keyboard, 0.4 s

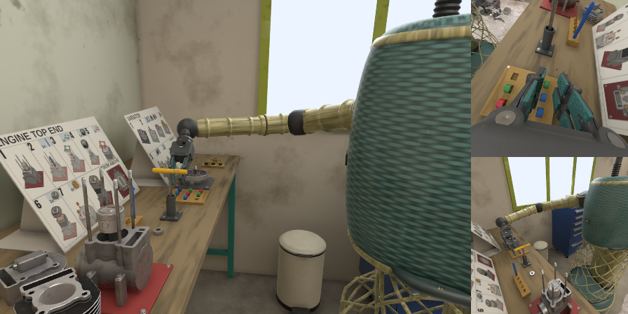R -206 345 1048, -7 65 -76, -99 1 10, 24. Base. Camera 422, 0 24 97, 100 -2 0

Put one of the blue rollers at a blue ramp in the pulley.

> a1 f6 s1
